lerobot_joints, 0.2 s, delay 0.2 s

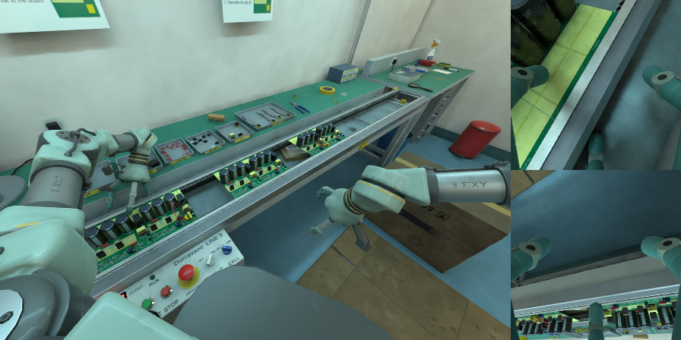R joints 104 25 -117 118 -128 62 169, 473 -22 127, 32 22 -92, -13 97 19, 100, tips 0 -58 147, 50 29 147, -50 29 147. L joints 86 59 -124 49 -123 139 45, 301 597 60, -72 -14 -68, -33 93 16, 103, tips 0 60 147, 52 -30 146, -51 -30 147. Torso joints 287. Base. Head 22 42. Camera 86 57 602, 69 27 -67, 38 -93 2
{"right_j1.pos": 104.2, "right_j2.pos": 24.9, "right_j3.pos": -117.5, "right_j4.pos": 118.0, "right_j5.pos": -127.6, "right_j6.pos": 62.2, "right_j7.pos": 169.3, "right_grip.pos": 71, "right_thumb_x.pos": 0.0, "right_thumb_y.pos": -58.3, "right_thumb_z.pos": 146.6, "right_index_x.pos": 50.3, "right_index_y.pos": 29.3, "right_index_z.pos": 146.7, "right_middle_x.pos": -50.1, "right_middle_y.pos": 29.2, "right_middle_z.pos": 147.1, "left_j1.pos": 85.5, "left_j2.pos": 59.0, "left_j3.pos": -123.7, "left_j4.pos": 48.6, "left_j5.pos": -122.8, "left_j6.pos": 139.2, "left_j7.pos": 44.9, "left_grip.pos": 73, "left_thumb_x.pos": 0.0, "left_thumb_y.pos": 60.0, "left_thumb_z.pos": 146.8, "left_index_x.pos": 51.8, "left_index_y.pos": -29.7, "left_index_z.pos": 146.5, "left_middle_x.pos": -51.4, "left_middle_y.pos": -29.5, "left_middle_z.pos": 147.0, "t1.pos": 287.2, "forward.pos": 0.0, "left.pos": 0.0, "turn_left.pos": 0.0, "pan.pos": 22.1, "tilt.pos": 42.1}

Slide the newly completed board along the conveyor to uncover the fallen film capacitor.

{"right_j1.pos": 104.2, "right_j2.pos": 24.9, "right_j3.pos": -117.5, "right_j4.pos": 118.0, "right_j5.pos": -127.6, "right_j6.pos": 62.1, "right_j7.pos": 169.3, "right_grip.pos": 71, "right_thumb_x.pos": 0.0, "right_thumb_y.pos": -58.4, "right_thumb_z.pos": 146.6, "right_index_x.pos": 50.6, "right_index_y.pos": 28.4, "right_index_z.pos": 146.7, "right_middle_x.pos": -50.3, "right_middle_y.pos": 29.4, "right_middle_z.pos": 147.1, "left_j1.pos": 86.0, "left_j2.pos": 61.4, "left_j3.pos": -122.3, "left_j4.pos": 54.0, "left_j5.pos": -123.1, "left_j6.pos": 138.3, "left_j7.pos": 48.9, "left_grip.pos": 73, "left_thumb_x.pos": 0.0, "left_thumb_y.pos": 60.1, "left_thumb_z.pos": 146.7, "left_index_x.pos": 51.6, "left_index_y.pos": -29.4, "left_index_z.pos": 146.5, "left_middle_x.pos": -51.2, "left_middle_y.pos": -29.6, "left_middle_z.pos": 147.0, "t1.pos": 287.2, "forward.pos": 0.0, "left.pos": -0.1, "turn_left.pos": 0.0, "pan.pos": 22.0, "tilt.pos": 42.1}
